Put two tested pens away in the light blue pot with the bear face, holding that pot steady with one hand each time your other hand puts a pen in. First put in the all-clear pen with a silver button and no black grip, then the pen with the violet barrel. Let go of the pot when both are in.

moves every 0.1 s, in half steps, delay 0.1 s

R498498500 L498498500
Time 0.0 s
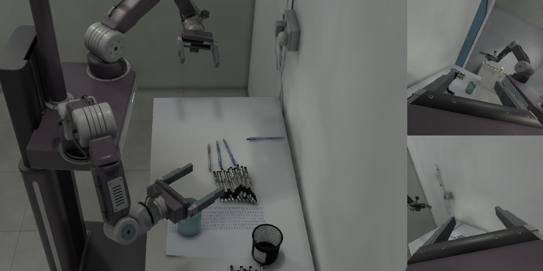C543 R512766502574507567567493426110e446710491 L507778646511507401403477487110e474722686

R497502503 L500504498502500500500
R495510505500500502500 L501510496504498501460
R488534513500498508500 L505532487515494505460
R480564523499496515500 L511562477528492508460
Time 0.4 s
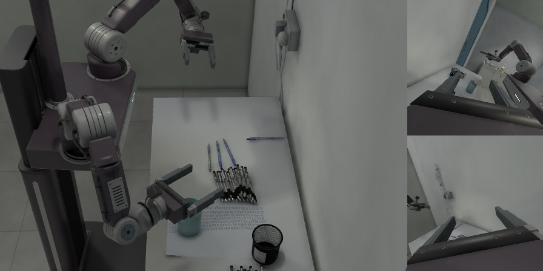C543 R512768503574508567567494426110e447711491 L508780646512510401404477486070e474722686

R474592530496494519500 L513590468541492509460
R469612538493490524500 L516610464553496507480
R466624540491486523500 L516620464561502505500
R464628541488482521500 L515624466564510502500
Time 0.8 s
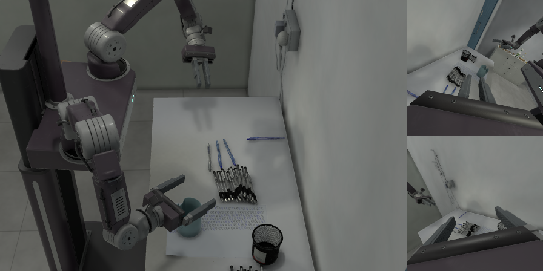C543 R506789510568520570571502430110e448717488 L511801638515541410406478475022e476718681

R464628541484478520500 L513624468565518498500
R464626541481474516500 L514622470567524495500
R464626541478470513500 L513620477566526492500
R465626536476468511500 L512618481563528490500
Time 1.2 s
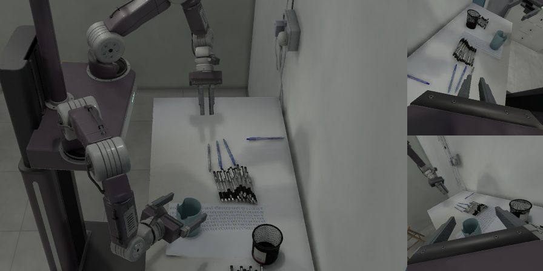C543 R499817519552536578582504443110e453730483 L514827631504577437402491482022e485717666

R473614526477472507500 L510606488553526490500
R481596515482478504500 L505588495538520494500
R490568508488486503500 L500560502522512497500
R495536503 L499534504510504498500
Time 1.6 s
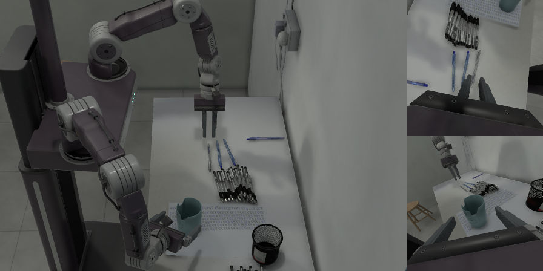C543 R494840523535548580591501459110e460745483 L516849628500594465400499498022e494724650

R497514503 L499514504
R498502500498500498500 L498502502502500500500
hold
hold
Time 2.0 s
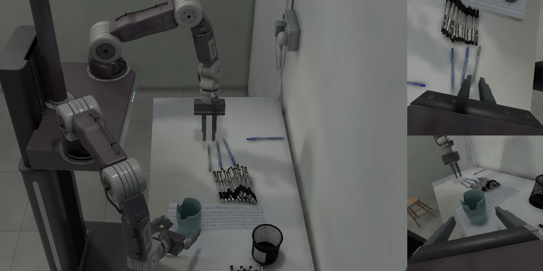C543 R494843524534550580592500461110e461748484 L516852629500595468400500499022e496727648

hold
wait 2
R497496503 L497498503
hold
L497498503
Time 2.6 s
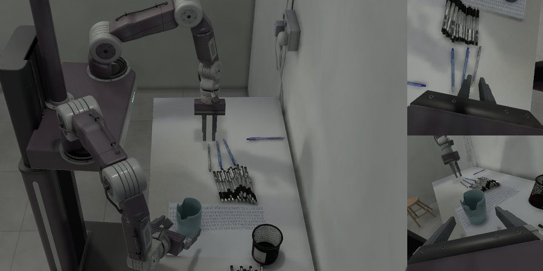C543 R494843524534550580592500461110e461748484 L516852629500595468400500499022e496727648

hold
hold
R502502508 L500504500
R506508517 L500508500
R513518532 L498516500498498498500
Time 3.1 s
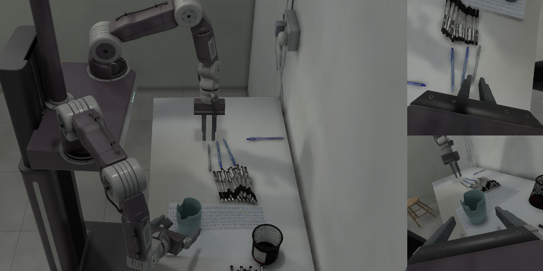C543 R494843524534550580592500461110e461748484 L516852629500595468400500499022e496727648

R518528545498500500500 L498524500
R520532551 L500528500500498500500
R520532553 L500530500
R521532551 L498528500
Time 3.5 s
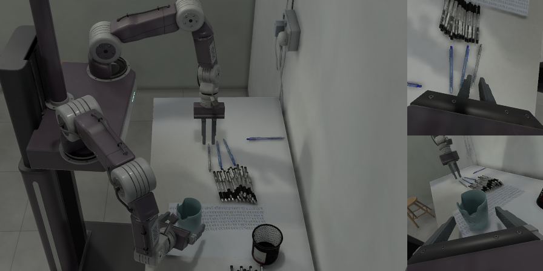C543 R498849533534550580592500461110e467752488 L516857628501595468400500497022e497731648

R519530547 L498526500
R512522536500502500500 L498518500
R507512521 L498512500
R502504510
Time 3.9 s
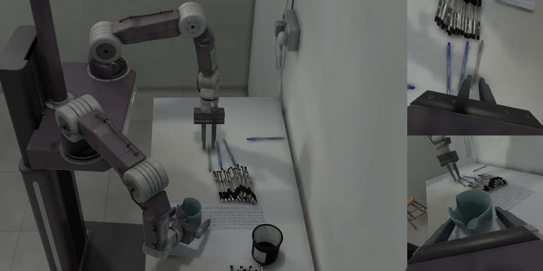C543 R502856542534550579592500460110e473758493 L516863628501595468400500497022e499737648

hold
hold
R498498500500500500479 L498498500500500500478
hold
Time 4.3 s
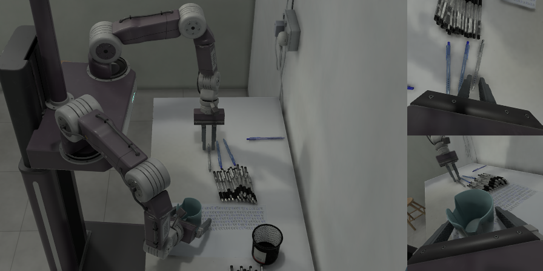C543 R502856543534550579592500460110e474759494 L516863628501595468400500497022e499737648

hold
hold
hold
hold
R498498500500500500495 L498488502500500500504
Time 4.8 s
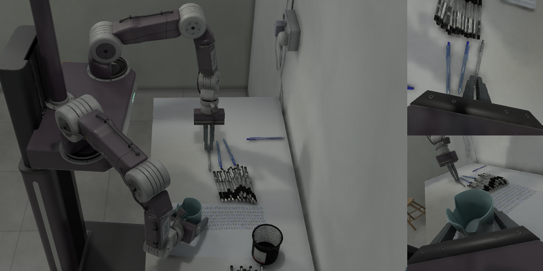C543 R502856543534550579592500460089e474759494 L516863628501595468400500497008e499737648

L498474502
R498498500500500500495 L498458500500500498500
R498498500500500500495 L498446498
L497436495503506495500
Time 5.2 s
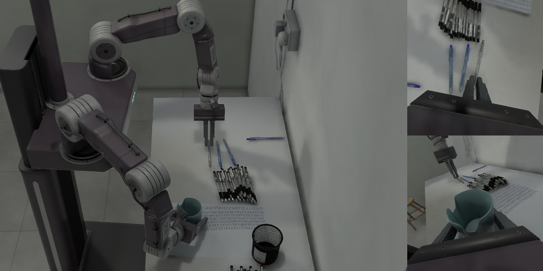C543 R502856543534550579592501460084e474759494 L516857628502595468400501497008e498732648

L497432486504514491500
R498498500500500500495 L496434472508526488500
L493438459513540485500
R500500500500500498495 L493438442518556480500
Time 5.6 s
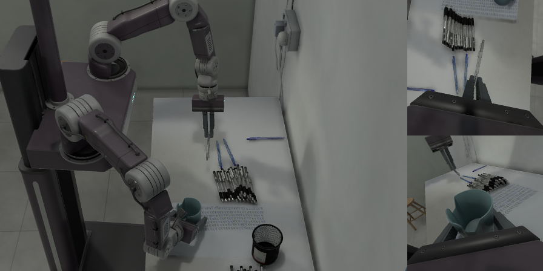C543 R502856543534550579592501460080e474759494 L516843624505596473401508512008e493719643

R500500500500500498504 L492438426519568475500
R498498500 L491438414520576471500
L494438409519582467500
L497436404516582464500
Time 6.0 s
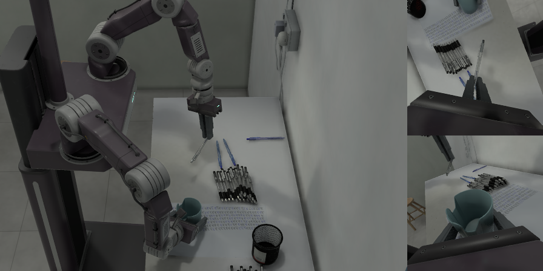C543 R502856543534550579592500460079e474759494 L515830608513598484423521561008e483706627

L497434402514576462500
L497440413511564467500
L498460443505540478500
L501480477500516492500
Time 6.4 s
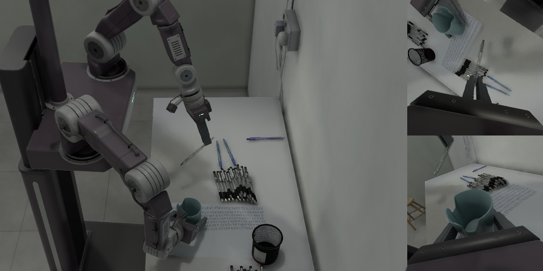C543 R502856543534550579592500460079e474759494 L514817588530594483471526592008e469697616

hold
hold
L498500502
hold
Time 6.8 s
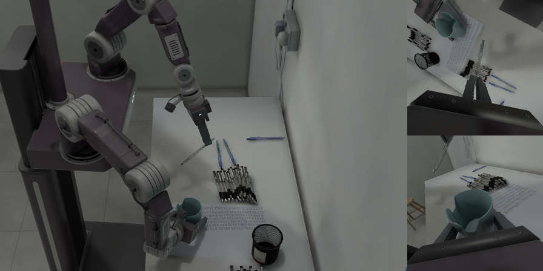C543 R502856543534550579592500460079e474759494 L514816587530593481474527593008e467696615

hold
L498494490501506496500
L498486474502516491500
L496476437504534481500
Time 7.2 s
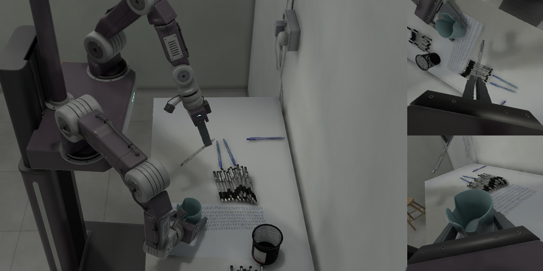C543 R502856543534550579592500460079e474759494 L514815585532593481478527594008e467696615

L494466401506548470500
L494462379506556462500
L495462368503560460500
L494472364502558461500
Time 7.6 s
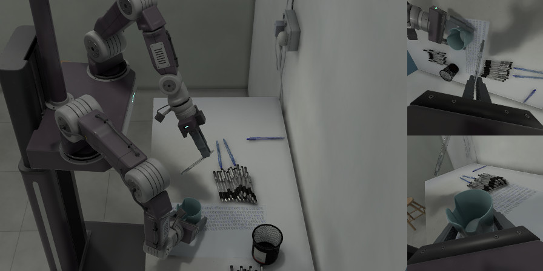C543 R502856543534550579592500460079e474759494 L513810564544586472518522596008e461696608

L492482364502554461500
L491490369501550459500
L490492381500544461500
L492494416499534469500
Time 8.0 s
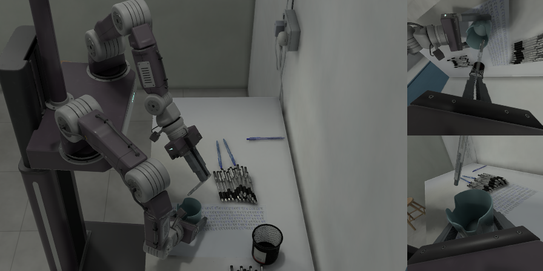C543 R502856543534550579592500460079e474759494 L512807536553572456557509582008e458702596

L496496454499522478500
L498496484499512488500
L500496498
hold
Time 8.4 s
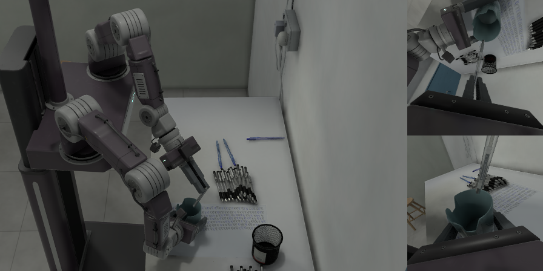C543 R502856543534550579592500460079e474759494 L511806526555565448568500573008e457707590

hold
L495512505500500500490
L490530510
L484552518
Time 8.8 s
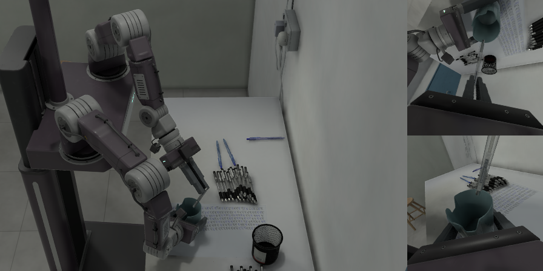C543 R502856543534550579592500460079e474759494 L511808527555565448569500573008e457708590

L478570521
L473582525
L473584526
L477570524
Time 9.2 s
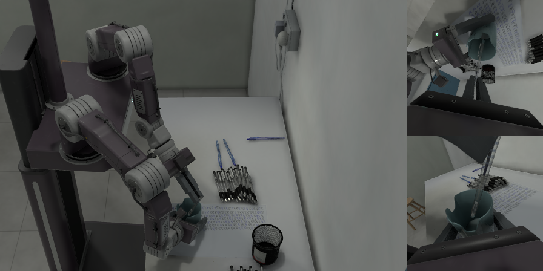C543 R502856543534550579592500460079e474759494 L506824531555565448568500573008e460717584

L482552518
L489532513
L493518508500500500516
L495508503
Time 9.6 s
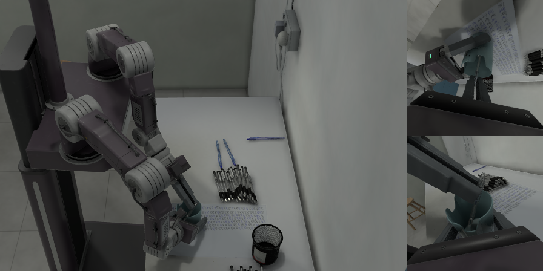C543 R502856543534550579592500460079e474759494 L504834534555565448568500573008e461727579

L497504503
hold
hold
hold
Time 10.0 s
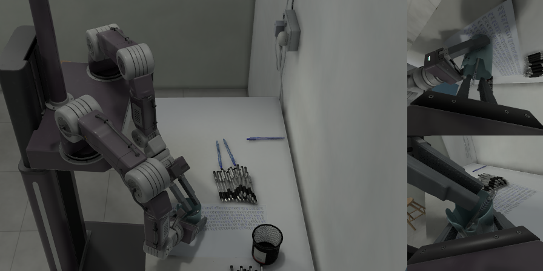C543 R502856543534550579592500460079e474759494 L503835534555565448568500573024e461728579

hold
hold
L495488505
L492476508
L490460510
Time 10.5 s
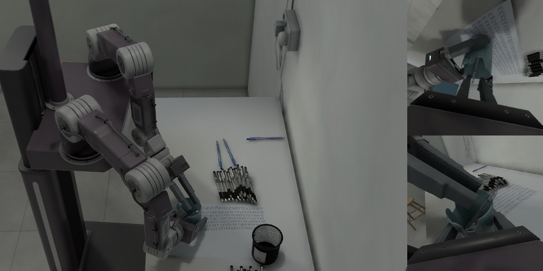C543 R502856543534550579592500460079e474759494 L503834535555565448569500573024e461727579

L489450515
L493448524
L502454534500496502500
L518472553504490507500
